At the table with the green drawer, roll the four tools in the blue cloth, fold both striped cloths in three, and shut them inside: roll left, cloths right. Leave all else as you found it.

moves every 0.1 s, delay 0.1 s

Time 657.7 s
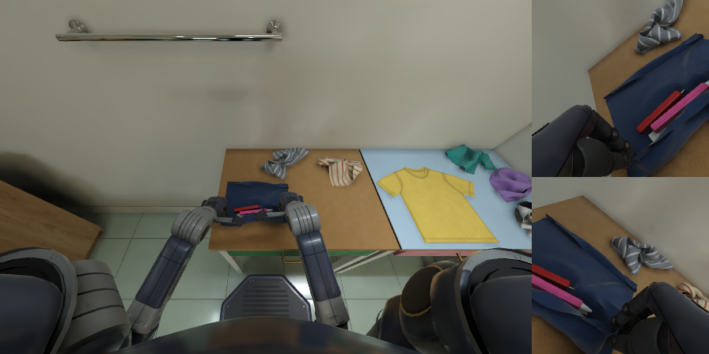C555 R519656314497600500500500600000t515539626i525551626m506549627r490543556l478542551e541631217 L465656311504600500500500400000t516457626i525450626m507452626r490457556l478458551e429629218 E500554

hold
hold
hold
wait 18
R500499496 L500499497501500500500
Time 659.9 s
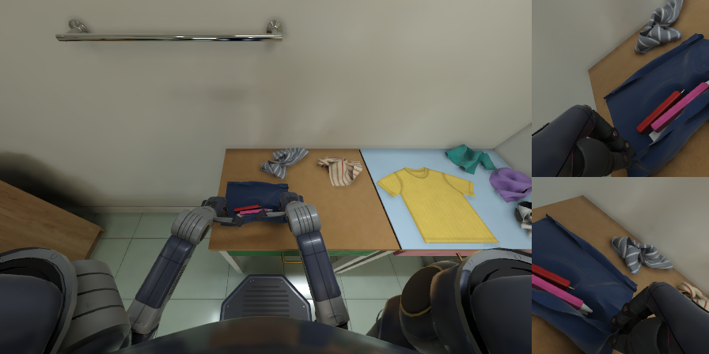C555 R519656314497600500500500600000t515539626i525551626m506549627r490543556l478542551e541631217 L465656311504600500500500400000t516457626i525450626m507452626r490457556l478458551e429629218 E500554

R501498494501500500500 L500499494
R501497491502500500500 L500498492501500500500
R501498489 L500497490502500500500
R502498488502500500500 L500497489502500500500
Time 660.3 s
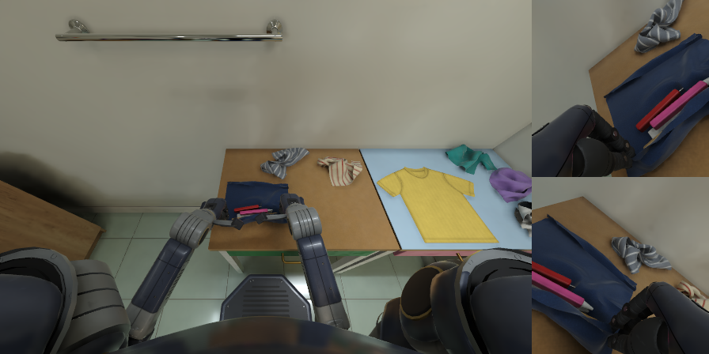C555 R519655312497600501500499600000t515539626i525551626m506549627r490543556l478542551e539629214 L465656309504600501500501400000t516457626i525450626m507452626r490457556l478458551e427628216 E500554

R502497488e498492482 L500498489502500500500
R502498488502500500500e502494484 L499498490502500500500
R503499489e504493484 L499499490502500500500e487491492
R502500489502500500500e502491483 L500501491503500500500
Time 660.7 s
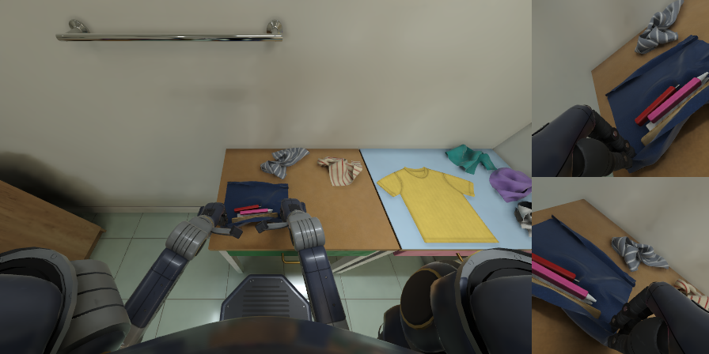C555 R520654307497600504500496600000t515539626i525551626m506549627r490543556l478542551e538626206 L464655305504600504500504400000t516457626i525450626m507452626r490457556l478458551e422624211 E500554

R501502489502500500500 L500503491
R500505489502501500500 L500504491502499500500
R500506490503501500500 L501505491503500500500
R501506490503500500500 L501505491503500500500
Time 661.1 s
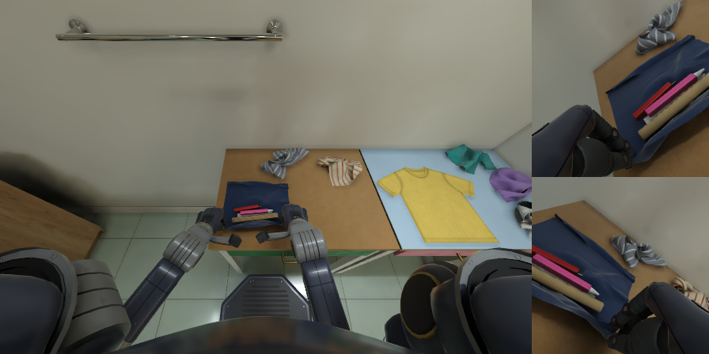C555 R520655303496600507501493600000t515539626i525551626m506549627r490543556l478542551e538621198 L464656301504600507501507400000t516457626i525450626m507452626r490457556l478458551e417620207 E500554

R501506490503500500500 L501505491502500500500
R501506490503500500500 L500506491502500500500m499505497
R500506490502500500500 L500505491503500500500
R500504492502500500500 L501504493
